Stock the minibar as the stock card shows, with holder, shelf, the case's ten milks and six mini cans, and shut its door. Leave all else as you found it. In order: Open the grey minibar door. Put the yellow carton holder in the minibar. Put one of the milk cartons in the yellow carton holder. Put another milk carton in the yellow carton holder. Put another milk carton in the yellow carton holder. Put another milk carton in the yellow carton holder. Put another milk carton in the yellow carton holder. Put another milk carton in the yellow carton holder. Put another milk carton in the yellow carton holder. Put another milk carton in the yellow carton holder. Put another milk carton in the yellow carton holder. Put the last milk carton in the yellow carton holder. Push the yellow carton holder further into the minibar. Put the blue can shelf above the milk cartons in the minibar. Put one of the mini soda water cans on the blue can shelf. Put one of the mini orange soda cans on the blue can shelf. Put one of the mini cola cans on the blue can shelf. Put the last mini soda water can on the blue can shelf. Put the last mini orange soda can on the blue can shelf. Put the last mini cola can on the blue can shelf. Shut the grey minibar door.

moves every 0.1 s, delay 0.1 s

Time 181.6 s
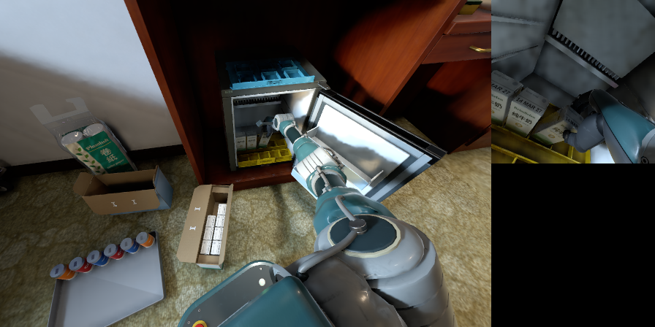C553 R528666431490598515489484598033t515523624i523571625m506572625r490540562l479540556e549602321 E468552

Ri499481495m500481493l500500498
hold
Rr500501497l500501498
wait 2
Rt504538485r499501499l500501499
hold
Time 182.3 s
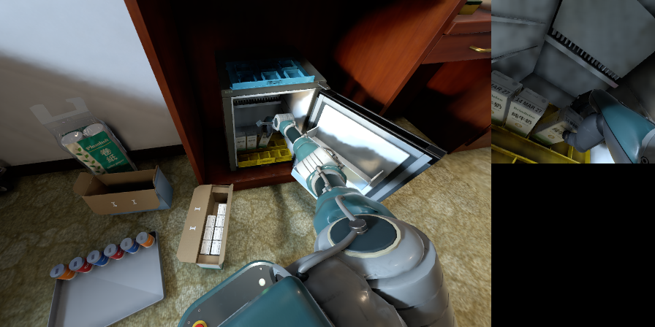C553 R528666431490598515489484598033t515522624i524570625m507571625r490541557l479541552e549602321 E468552

R500497498
Rr500501499l500500499
hold
hold
R494496496501500495500
R489495494502499489500
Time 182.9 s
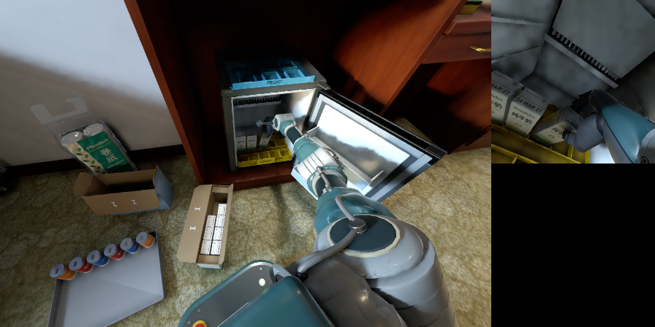C553 R528666431490598515489484598033t515522624i524570625m507571625r490543556l478541551e550602321 E468552

R487496493503499487500
R487498494503500488500
R490501496502500490500
R493501498501500494500
R496500499501500497500
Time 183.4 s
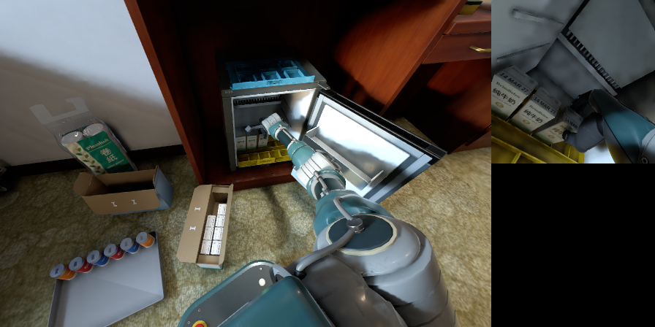C553 R523665429510598519485483597033t515522624i524570625m507571625r490543556l478541551e549605319 E468552

hold
R500498499
hold
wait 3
R501499499
hold
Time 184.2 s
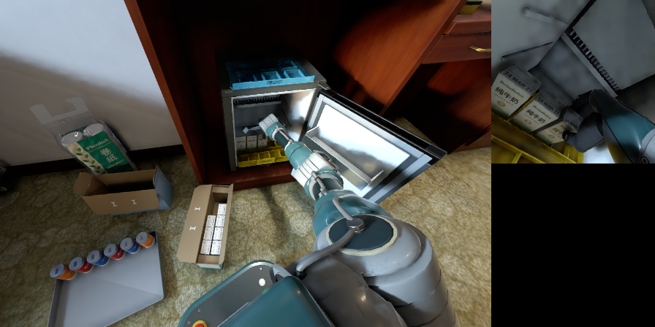C553 R522666429513597520485482597033t515522624i524570625m507571625r490543556l478541551e548605319 E468552

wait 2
R500499499
R500500499t503529491i498485496m499486495
Rt501510498i499495499m500495499
Rt500499500i500501500m500501500
Rt500499500
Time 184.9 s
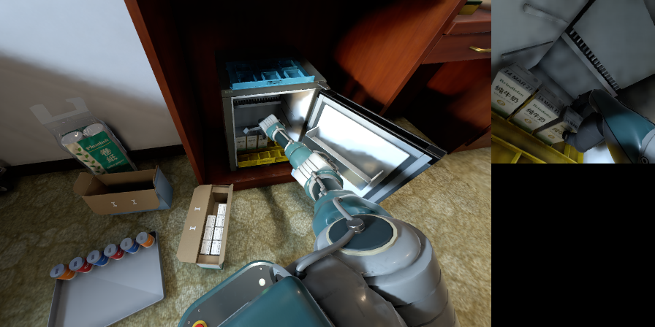C553 R523666429513597520485482597034t515522624i524570625m506571625r490543556l478541551e548605319 E468552

Rt500499500i500502500m500502500
Rt500499500i500502500m500502500
Rt500494500i500506500m500506500r500499501l500499501
Rt500492500i500509500m500509500r500497503
Rt500494500i500506500m500506500r500498506l501498505
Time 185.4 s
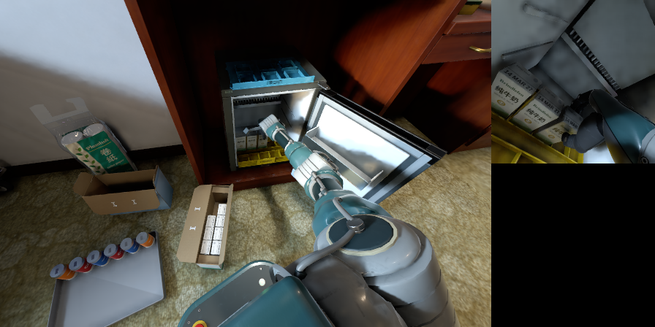C553 R523666429513597520485482597044t515517624i524576625m507577625r490542556l478541551e548605319 E468552

Rm500502500l501499504
hold
Rr500500502l500501503
Rt500501500r500500502l500500503
Rr500500502
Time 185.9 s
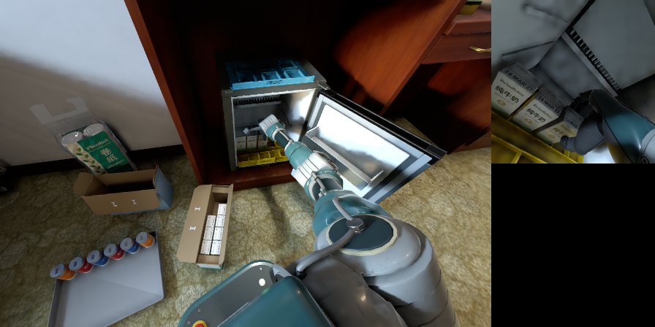C553 R523667429513597520485482597053t515513624i524581625m507581625r490540563l478540556e548605319 E468552

Rr500500502
Rr500500502l500500501
R500497499r500500502
R500489499
R500479499
R500475499l501499501
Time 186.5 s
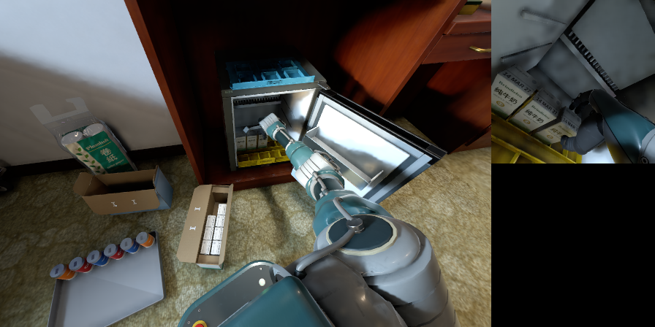C553 R523664428513597520485482597052t515513624i524581625m507581625r490540566l478540559e549605319 E468552

R499476496e513494501
R495479476
R492483454499500500500
R494489442
R498493438
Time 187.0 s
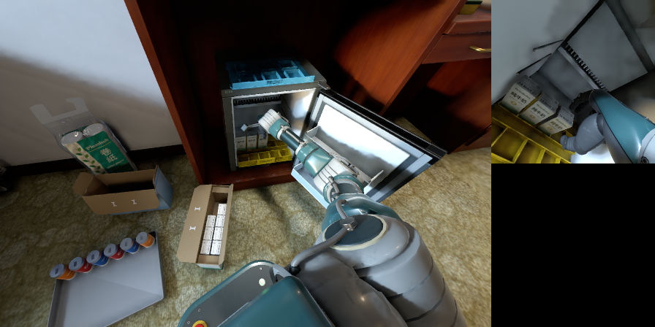C553 R520652416513597520485482597052t515514624i524581625m507581625r490540566l479539560e561605314 E468552

R501496436
R502497436
R500498437
R495500439i500499500m500499500
R487504444498501501500e512503481
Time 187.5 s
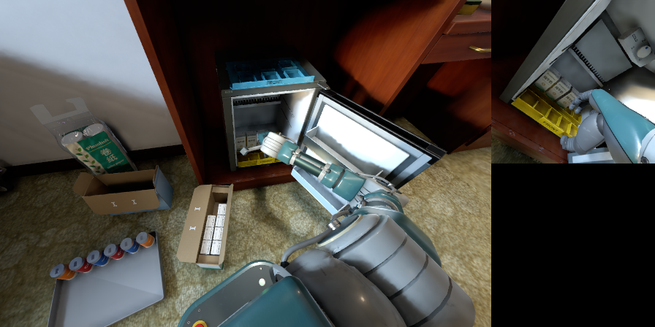C553 R520650382513597520485482597052t515514624i524581625m507581625r490540566l479539560e582606298 E468552

R478508449496503502500t500501500e499512486
R468512454494504502500e484523490
R460515458494505502500i500499500m500499500e472531492
R455516461494505503500t500501500
R453517463494505503500t500501500i500499500m500499500
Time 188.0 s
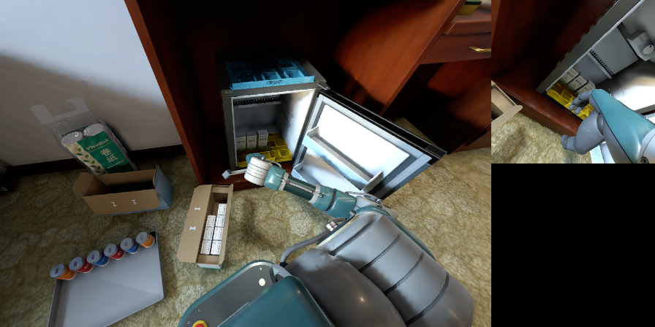C553 R504657356510599512492489599050t515514624i524579625m507579625r490540566l479539560e578614290 E468552

R453517463494505503500t500504500i500498500m500498500l500500499
R453517462494504503500t500501500m500499500l500501500
R453517463494504503500t500504500i500498500m500498500e459522487
R454518463494505503500t499500500i500499500m500499500e459519486
R455518463494505503500t499500500e459516484
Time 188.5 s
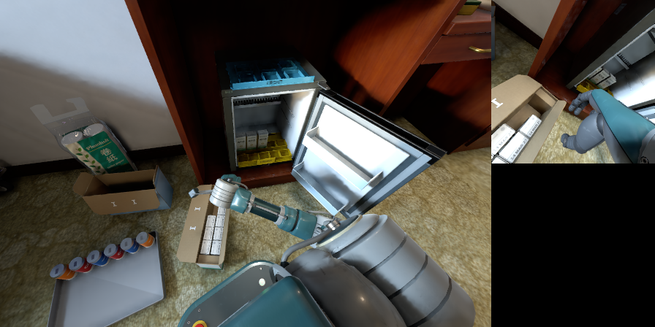C553 R478666336504600500501500600045t515517624i524577625m507577625r490540566l479540560e556630284 E468552

R456519464495505503500t500499500l500499500e461514483
R464525472496504503500
R474533480497502502500
R486542488498501501500
R495548495
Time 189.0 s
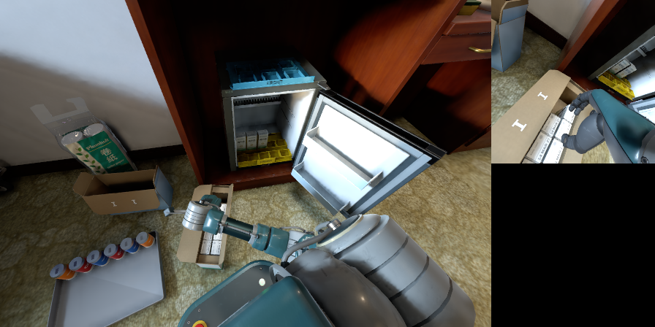C552 R459681321500600492508508599045t515517624i524577625m507577625r490540566l479539560e537637275 E468552

R500534499
R501513500
hold
hold
hold
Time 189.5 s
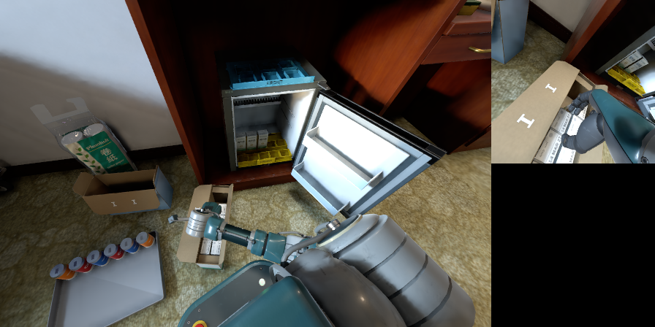C552 R458693320500600492508508599045t515517624i524577625m507577625r490540566l479539560e536638272 E468552

hold
hold
R499500501
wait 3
R500509500498501500500
R501518500497501500500e498499502
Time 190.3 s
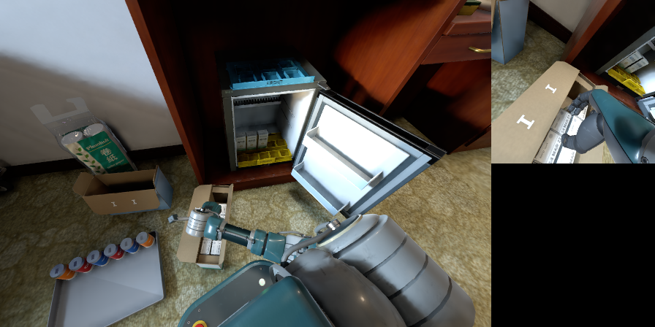C552 R458693321499600491508509599045t515517624i524577625m507577625r490540566l479539560e536638273 E468552

R501518500497501500500
R501513500498501501500
R500507500499500501500
hold
Rm500501500
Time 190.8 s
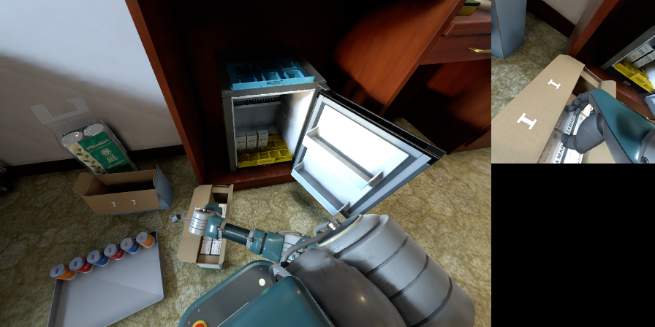C552 R458700321498599488509513599044t515517624i524576625m506576625r490540566l479539560e535638273 E468552

Ri500502500
Rm500502500
R501503502m500502501
R501503505500500499500i501503501
R501503507
R502503506m500503501
R502504506500500500500
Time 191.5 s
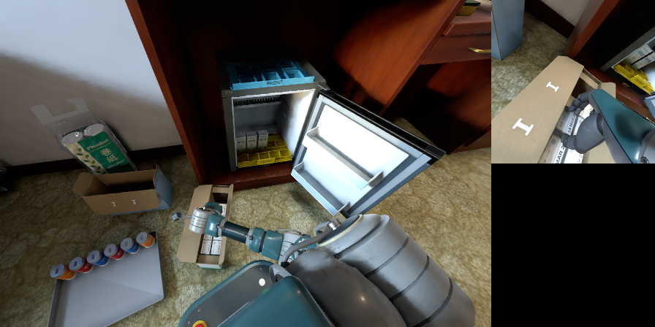C552 R458700324499599488509512599044t515517624i524576625m506576625r490540566l479539560e534638274 E468552

R501504506i501503500
R501504503
R501504500501500499500i500502500
R501506497511500498500
R501508495521500498500t500499500i500502500m500502501
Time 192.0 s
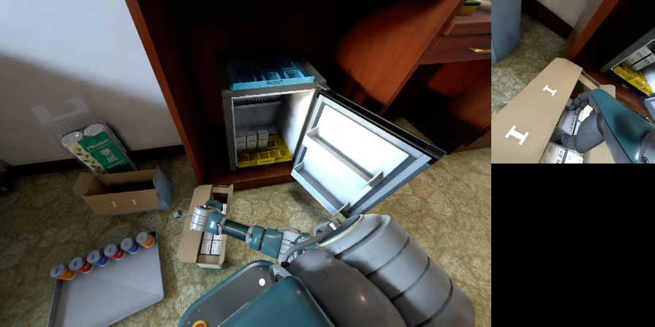C552 R459701327499600492510508599046t515517624i524579625m506578625r490540566l479539560e534637275 E468552

R501505494520500499500i500501500
R500502496513500499500t500497500i500502500m500504501
R500500500506500499500t500497500i500501500m500504501
R500499502501500500500t500497500m500502500
R500500503t500496500i500502500m500502499
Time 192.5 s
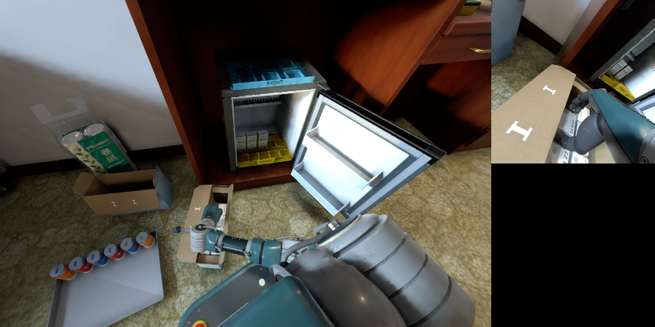C552 R459702326502599517509483598053t515513624i524581625m506582626r490540566l479539560e534638270 E468552

R500500504498500500500t501496500
R500503504493500500500
R500506503488500501500e500498510
R500507502485500501500
R500507502486500501500i500497500m500497500
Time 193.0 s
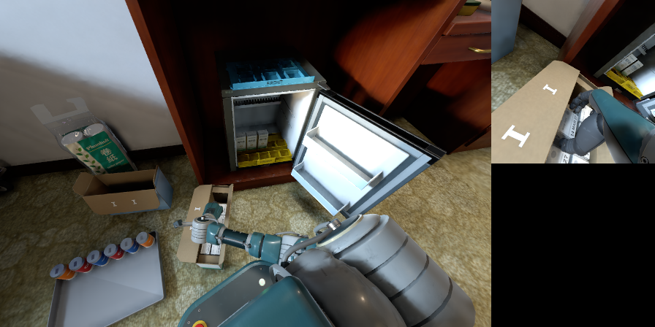C552 R459704327501600504510496599059t515509624i524582625m506583625r490540566l479539560e533638273 E468552

R500504502492500501500t500501500i500495500m500495500
hold
Ri500495500m500495500
R500499499500500500500i500496500m500495500
Rt500506500i499498500m500499500
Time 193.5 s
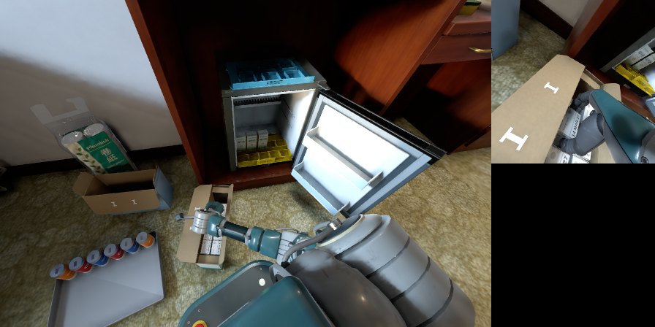C552 R459705327499600493510507599053t515508624i524577626m506578625r490540566l479539560e533637275 E468552

Rt501521498i499492498m500493498r500500498l500501498
Rt502536493i498485497m499487496r500500497l501500497
R500500500t503540490i498480495m499483494l501501497
Rt503538490r500500497l501501497
Rt503540488i498477494m500480493r500500497
Rt503540489m500480494l500500498
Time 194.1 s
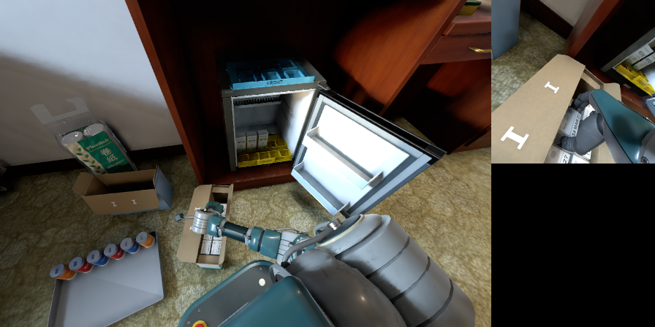C552 R459705327499600493510507599048t515513624i523576625m506576625r490540563l479540556e533637275 E468552

Rt503538490i498478495m500481494r500500497l500500498
Rt502535492i498480496m499483495l500500498
R500497500502500500500t502531494i499485497m499487497r500501497l500501498
R500486498508500500500t501525496i499487498m499490498l500501498
R499476496513500499500t501520497i499489498m500491498r500501498l500501498
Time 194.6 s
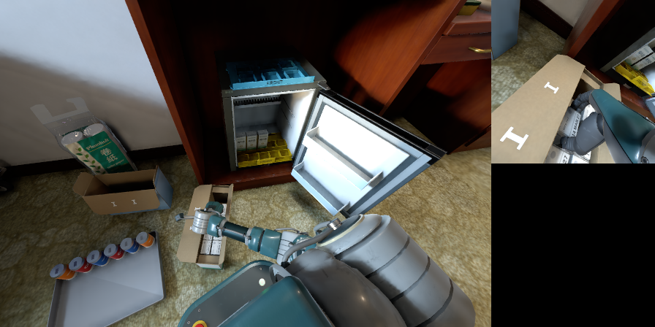C553 R459705327500600494510506599048t515512625i524575626m506575625r490540559l479540553e533637275 E468552

R499481497509500499500t501517497i499491498m500493498
R500491499t501516498m500492498r499501499l500501499
Rt502522497i499488498m500489497
R500499500t503533493i498483496m499485495r499501499
Rt503538490i498481495m499483494r500502499
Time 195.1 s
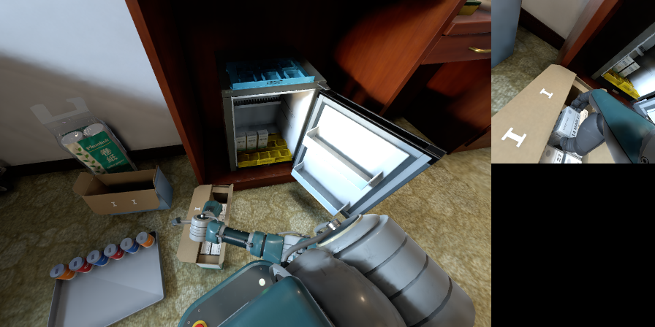C553 R459698327500600506510494599049t515511624i524575625m506575625r490542557l478542551e535638273 E468552

hold
R500489500501499500500t503537491
R500472500i499482496m500484495
R500459499t503533493i499483497m500485496e506498506
R500456499t502529494i499486497m500488496e505498508
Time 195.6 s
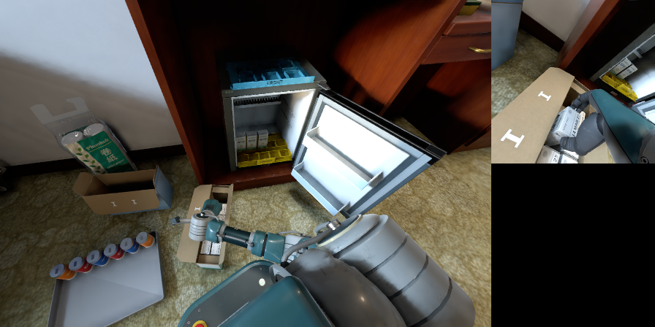C553 R459693327500600506509493599048t515512624i524575625m506575625r490543556l478542551e536638273 E468552

R500456500500499500500t502525496i499488498m499490498e503498507
R500456500t502522497i499489498m499491498e501498507
R501466494501499500500t502519497i499490498m499492498
R504485482t502518498
R506499474500500500500t502521497i499489498m500491497
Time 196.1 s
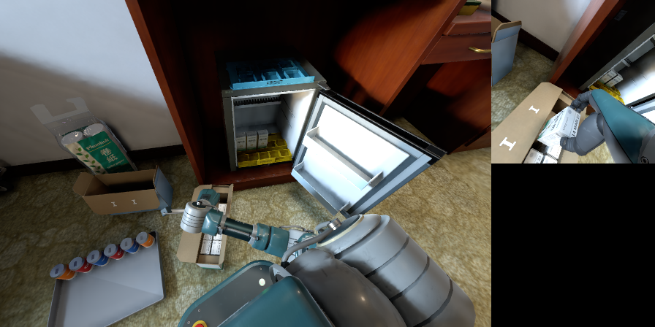C553 R459671326500600507508493599049t515511624i524575626m506575625r490543556l478542551e538637276 E468552

R506503472t502528495i498485497m500487496
R506503471t502534492i498483496m500485495
R506502471t503535492i498482496
R505505478i498483496
R502510490t503534493e505500496
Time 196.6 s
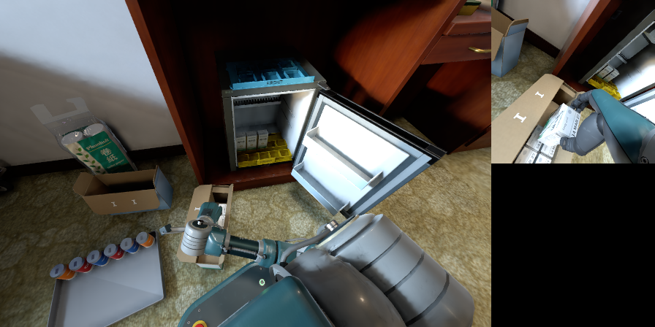C552 R462672311500600507508493599048t515512624i524575625m506575625r490543556l478542551e542638267 E468552

R500510498t502532493i498484496m499486496e502499501
Rt502530494i499485497m499487496e501500501
R500503499t502515499i500492499m500493499
Rt501500500i501500500m501500500
Rt501499500i500501500m500501500
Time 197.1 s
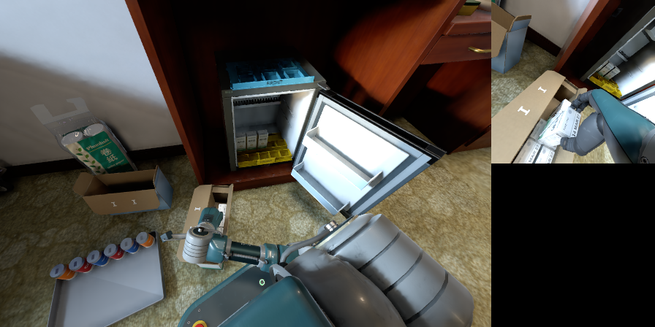C552 R463675309499600507508493599049t514511624i524575626m506575625r490543556l478542551e543638266 E468552

Rt501499500i499502500m500501500
Rt501498500i499502500m500502500
Rt500498500i500502500m500502500
Rt500494500i500510500m500509500r500498503l501498502
Rt500497500i500509500m500509500r500499503l500499503
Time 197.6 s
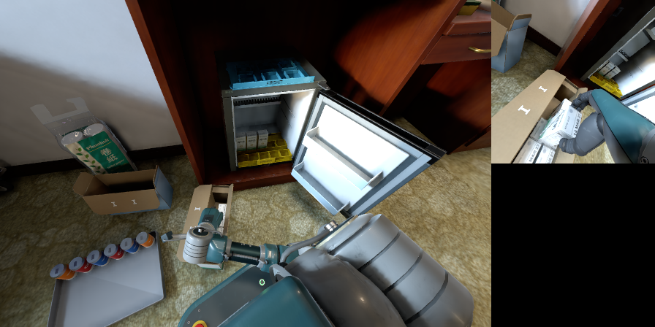C552 R463675309500600507508493599055t515508624i524579626m506579625r490543556l478542551e543638266 E468552

Rt500499500i500506500m500507500r500498507l501498506
Rm500502500r500500504l500499504
R500499500t500502500r500499502
Rr500500502l500500502
hold
Rr500500502
R500489500r500500502l500500501
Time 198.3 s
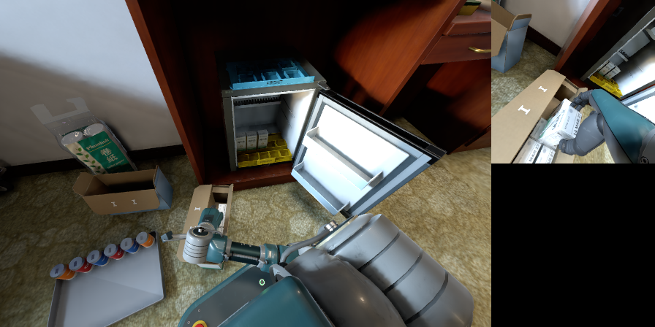C552 R463675309500600507508493599064t515507624i524586626m506586625r490541563l478540558e543638266 E468552

R500471500
R499468499502491498500t500502500m500499500r500499502l501499501
R499482498506475494500t500507500i500498500m500496500r500499500l501500500e519492523
R500494497508464491500t500502500i500500499m500499500r500499501l501500501e531486532
R500498497509460491500t500508500i500496500m500496500r500500499l500500499e533482534
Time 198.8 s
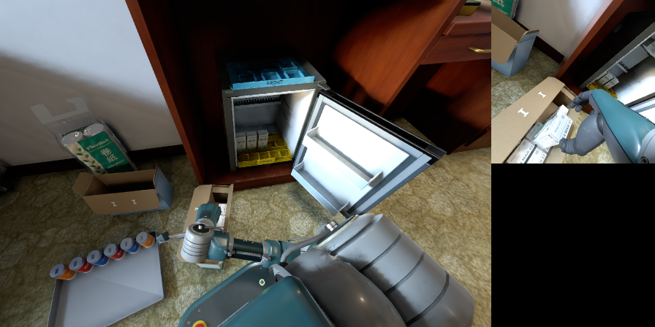C552 R463665309502599511490489599061t515509624i524586626m506585625r490540566l479539559e546637271 E468552

R499498497509460491500t500498500i500499500m499500500r500500501l500500501
R500498496509460491500m499500500
R500499496509460491500t500497500i500499500m500501500
R501499497509460491500i500499500m501500500e525469537
R501498498508460491500t500503500m501499500
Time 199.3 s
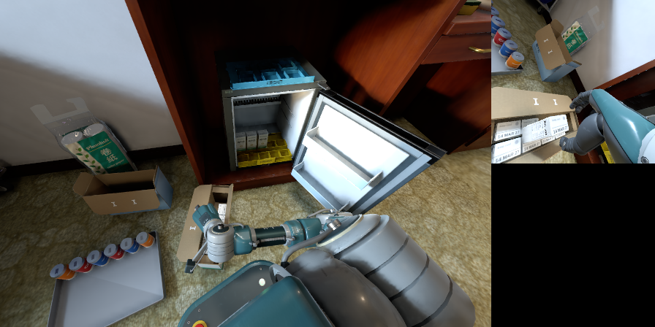C552 R462664308505595531424483563058t515510624i524584626m506584625r490540566l479539560e562626288 E468552

R501498498508460491500t500508500i500497500m500496500r500500498l500500498
R501499498506469493500t500503500i500498500m500498500r500500499l500500499
R501499499503485497500t500498500i500499500m499500500l500499500
Ri500501500m500501500r500500501l500500501
Rt500497500
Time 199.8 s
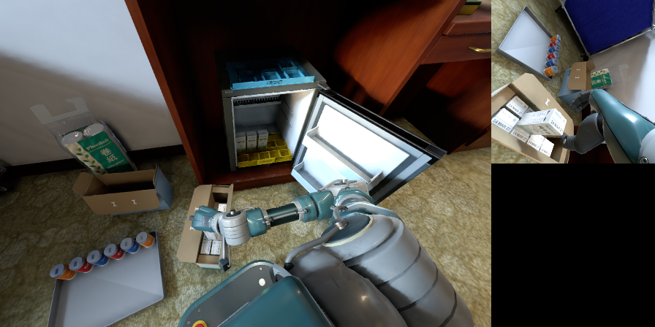C553 R462663308496590543401491509052t515514625i524581625m506581625r490540565l479539559e569612303 E468552

hold
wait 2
R500501499
R499501499500499500500
R499500499
R500499500500500500500
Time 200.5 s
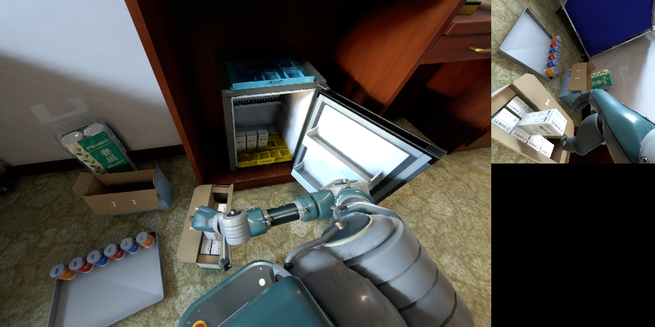C553 R462663307495590543401491508055t515511625i524582625m506582625r490540566l478539560e569612303 E468552

hold
R500501500
R499507502500501500500
R498513503500502500500
R498516502
R499517501
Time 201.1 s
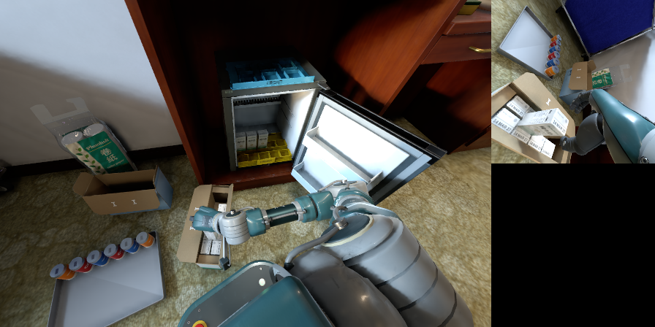C553 R462666308496590542401491509055t515512625i524582625m506582625r490540566l478539560e569613302 E468552

R500517500
R500516499e498503498
R500510499
hold
hold
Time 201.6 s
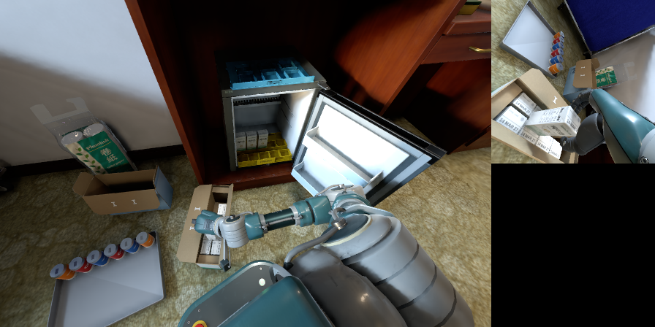C553 R462674309496590543401491510055t515512625i524582625m506582625r490540566l478539560e568615301 E468552

R499499500t500503500i500497500m500497500
Rt500509500i500492500m500491500
Rt500512500i500488500m500488500
Rt500511500i500488500m500488500
Rt500509500i500494500m500495500
Rt500505499i500497499m500497499
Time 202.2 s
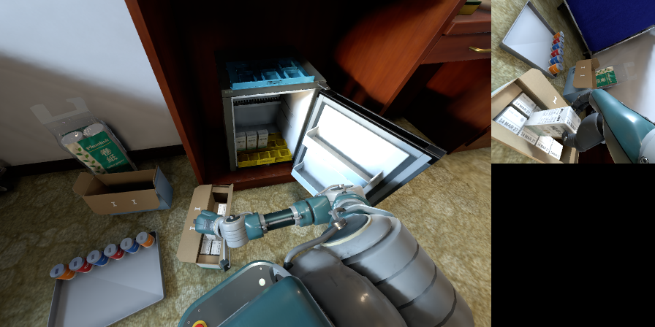C553 R462674309496590543401491510036t515521625i524572626m506572626r490540566l478539560e568615301 E468552

Rt502521494i499491497m499490496r500500498l501500498
Rt503534488i498483495m499483493r500500497
Rt504538485i498481494m499481492l501500497
Rt504538485i498479494m499479492r500500497
Rr500500497l501500497
Ri497479494r500500497
Rr500500497l500500498
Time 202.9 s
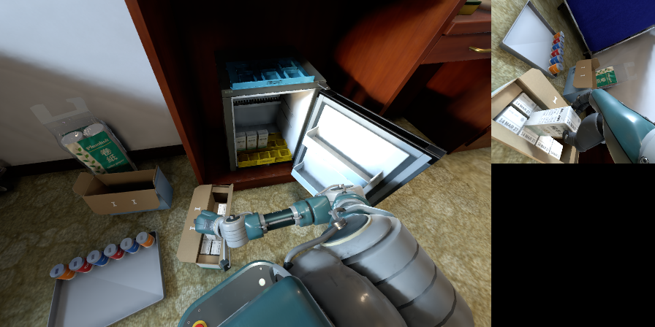C553 R462674309496590543401491510033t515523624i524570625m506571625r490540562l479539556e567615301 E468552

Ri497480494m500480492r500500497l500500498
Rt504535487i498481495m500481493l500500498
Rt503534487i498482495m500482493r500501498l500501498
R500497500t503533488
R500485499t503532489i498483495m500483494l500501499
R500474500t503531489r499501499l500501499
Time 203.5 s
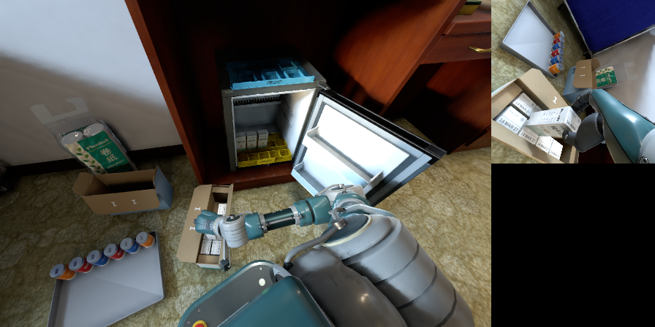C553 R462673309496590542401491510033t515523624i523570626m506571625r491541558l479540552e568615301 E468552

R500479499t503531490
R500491500t502530490m499484494l500501499
Ri498484495r500501499
Ri498484496
R500495500
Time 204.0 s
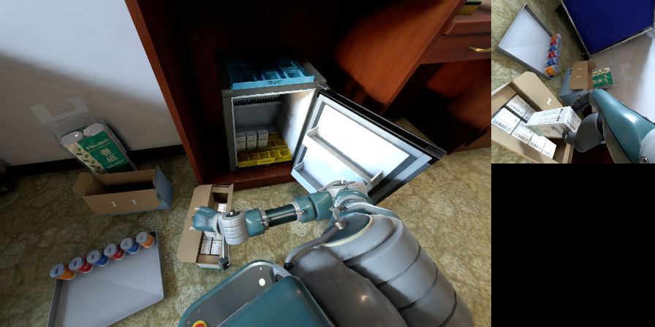C553 R462667309496590543401491510033t515522624i524570625m507571625r490542556l478542551e568613302 E468552

R503475502499502499500
R508456507498505498500
R523464522498514498500
R538484537499524499500e523479502
R545494544500529500500
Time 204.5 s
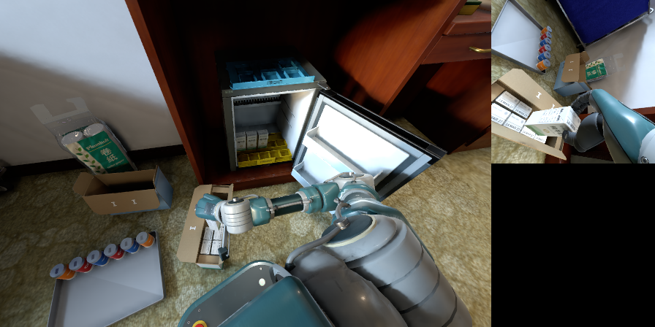C553 R469654315504592540403493525033t516522624i524570626m507571625r490542556l478542551e571608306 E468552

R546495546501529500500
R547495546501529499500
R547495546500530499500
R547495546500530499500e513482502
R547495548501530499500e510483503
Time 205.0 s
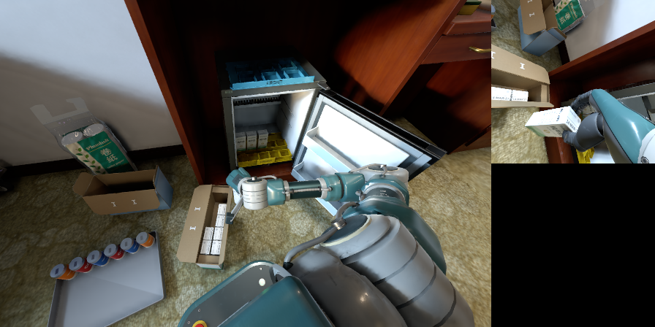C553 R496651340524592532431493572033t516523624i524570626m507571625r490542556l478542551e583597304 E468552

R549495550501529499500e509483503
R550496552500529499500e507485503
R548496552501526498500t502529491r500501499
R545498550502522497500
R540500547502513494500
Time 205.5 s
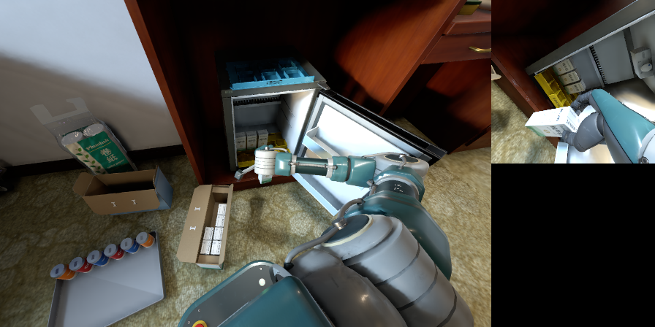C553 R523650366539591515476494597033t516522624i524570626m507571625r490542556l478542551e587589306 E468552

R536501545502505491500
R534503546502501490500
R532505548503499490500
R526506549502499493500
R519506549
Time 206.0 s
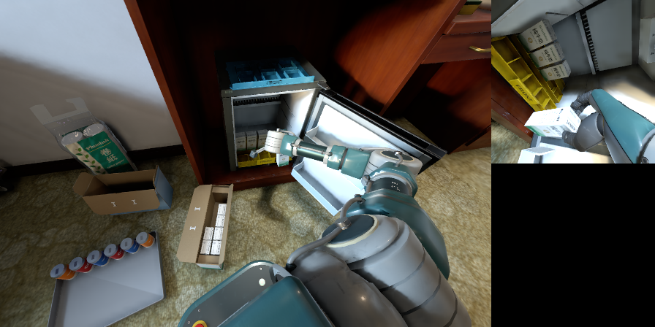C553 R544652392553584514484494598033t515522625i524570626m507570625r490543556l478542551e584589308 E468552

R512505546e479507513
R507505542
R500503538
R495502535
R492501534
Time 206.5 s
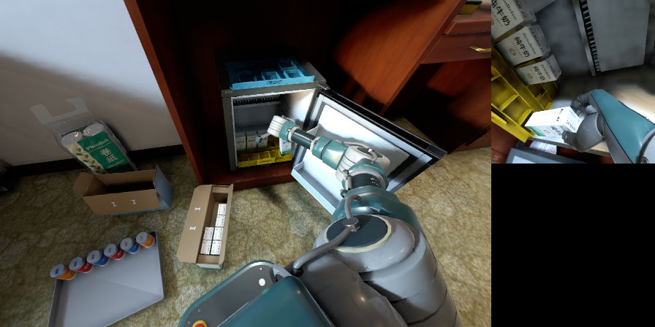C553 R549655415554583513484495599033t516522625i524570626m507570625r490543556l478542551e572594315 E468552

R492501533
R492501533
R493500531502499500500
R494499519
R496498506
